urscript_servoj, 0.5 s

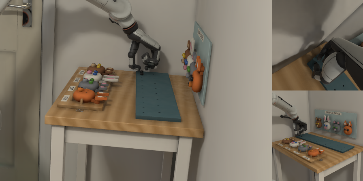R joints -7 30 85 -17 33 4, 790 97 7, 0 0 -100, 100 1 0, 6, tips 24 47 155, 25 87 157, 9 61 106, -14 57 93, -30 56 85. Torso joints 318. Base. Camera -7 -1598 460, 40 87 -28, 92 -39 8
servoj([-0.1233, 0.5212, 1.4769, -0.2896, 0.5845, 0.0669])
rq_move(244)
set_thumb([0.024, 0.047, 0.155])
set_index([0.025, 0.087, 0.157])
set_middle([0.009, 0.061, 0.106])
set_ring([-0.014, 0.057, 0.093])
set_little([-0.030, 0.056, 0.085])
set_torso([0.318])
set_base([0.000, 0.000, 0.0000])

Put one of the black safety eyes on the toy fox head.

servoj([-0.1226, 0.5287, 1.4867, -0.2887, 0.5623, 0.0784])
rq_move(249)
set_thumb([0.024, 0.049, 0.155])
set_index([0.025, 0.084, 0.157])
set_middle([0.009, 0.062, 0.106])
